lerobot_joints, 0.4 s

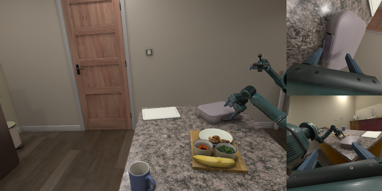R joints 36 24 -10 108 -61 88 -44, 383 -76 256, -27 96 -7, 96 27 1, 110. L joints -27 42 54 126 -103 88 66, 332 448 80, 59 -22 -78, 72 -30 63, 75. Torso joints 503. Base. Camera -221 1544 597, 76 -57 -32, -62 -78 -7
{"right_j1.pos": 36.2, "right_j2.pos": 23.7, "right_j3.pos": -10.0, "right_j4.pos": 107.7, "right_j5.pos": -60.5, "right_j6.pos": 87.7, "right_j7.pos": -43.8, "right_grip.pos": 100, "left_j1.pos": -27.3, "left_j2.pos": 41.8, "left_j3.pos": 54.1, "left_j4.pos": 126.0, "left_j5.pos": -103.0, "left_j6.pos": 88.5, "left_j7.pos": 66.3, "left_grip.pos": 68, "t1.pos": 502.9, "forward.pos": 0.0, "left.pos": 0.0, "turn_left.pos": 0.0}

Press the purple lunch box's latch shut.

{"right_j1.pos": 35.9, "right_j2.pos": 23.7, "right_j3.pos": -10.0, "right_j4.pos": 107.6, "right_j5.pos": -60.6, "right_j6.pos": 87.7, "right_j7.pos": -44.0, "right_grip.pos": 100, "left_j1.pos": -27.0, "left_j2.pos": 46.5, "left_j3.pos": 65.9, "left_j4.pos": 131.7, "left_j5.pos": -93.3, "left_j6.pos": 97.8, "left_j7.pos": 74.8, "left_grip.pos": 68, "t1.pos": 503.8, "forward.pos": 0.0, "left.pos": 0.0, "turn_left.pos": 0.0}
